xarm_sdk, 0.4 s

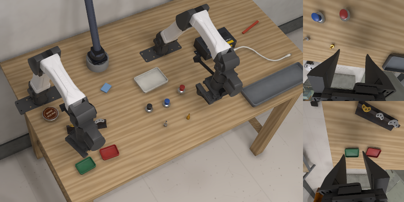R 370 -273 115, -1 3 -100, -28 96 3, 50. L 398 295 113, -5 0 -100, 2 100 0, 75. Camera 1123 -580 1583, -44 36 -82, 51 85 10
right.set_servo_cartesian([370.1, -272.6, 115.1, 178.0, 0.3, -163.9])
right.set_gripper_position(568)
left.set_servo_cartesian([397.8, 295.1, 113.3, -179.8, -2.7, 179.0])
left.set_gripper_position(850)

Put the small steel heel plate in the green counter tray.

right.set_servo_cartesian([344.0, -251.4, 105.3, 178.6, 0.6, -148.5])
right.set_gripper_position(432)
